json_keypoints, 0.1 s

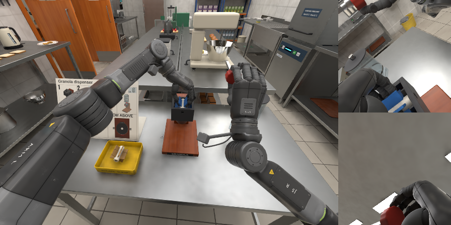R 525 -146 382, 100 -3 7, -7 1 100, 34, tips 14 22 124, 21 71 125, 4 71 125, -12 64 122, -28 66 109. L 598 -5 225, -5 -4 -100, 10 99 -4, 15, tips 15 -33 122, 20 -64 125, 4 -62 124, -13 -64 121, -28 -63 109. Base. Head 5 34. Camera 125 7 561, 77 7 -63, 9 -100 -1
{"right": {"points": [405.2, -142.7, 373.4, 526.7, -146.4, 354.9, 523.0, -145.6, 408.5], "thumb": [14.4, 22.2, 124.3], "index": [21.1, 71.0, 125.5], "middle": [4.3, 70.7, 125.4], "ring": [-12.3, 64.5, 121.6], "little": [-27.6, 66.1, 109.0]}, "left": {"points": [603.3, -0.5, 344.6, 599.6, 12.6, 224.1, 596.2, -22.2, 225.5], "thumb": [15.2, -33.0, 121.8], "index": [20.2, -63.9, 124.8], "middle": [4.0, -62.2, 124.0], "ring": [-12.9, -64.5, 121.3], "little": [-28.0, -62.5, 108.7]}, "base": [0.0, 0.0, 0.000], "head": [0.090, 0.597]}

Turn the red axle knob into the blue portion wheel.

{"right": {"points": [384.4, -111.0, 335.4, 505.5, -115.2, 325.9, 502.4, -114.7, 364.1], "thumb": [18.1, 57.2, 112.4], "index": [20.0, 48.0, 118.4], "middle": [4.9, 58.7, 121.4], "little": [-27.6, 65.9, 109.0]}, "left": {"points": [603.1, -0.1, 349.5, 601.2, 30.7, 228.4, 594.4, -38.9, 231.0], "thumb": [15.2, -11.0, 123.8], "index": [20.7, -81.3, 124.8], "middle": [4.1, -80.4, 124.4], "ring": [-12.9, -76.8, 121.3], "little": [-27.6, -77.5, 109.3]}, "base": [-0.1, -0.1, 0.000]}
